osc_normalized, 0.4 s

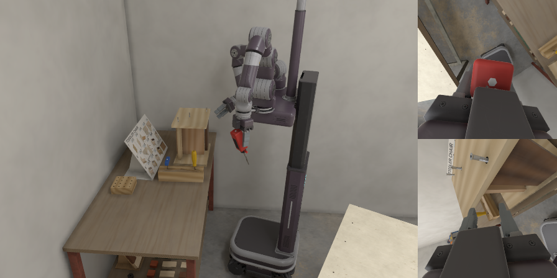R 411 -145 1061, 60 59 -54, -10 -61 -78, 46. L 90 480 1218, 0 0 -100, 77 -64 0, 46. Base. Camera -223 1785 1908, 30 -84 -45, -94 -34 0

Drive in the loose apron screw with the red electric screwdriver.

[-0.019, 0.277, -0.092, 0.727, -0.141, -0.030, 0.01, 0.001, -0.002, 0.001, 0.000, 0.000, 0.000, 0.24, 0.000, 0.000, 0.000]
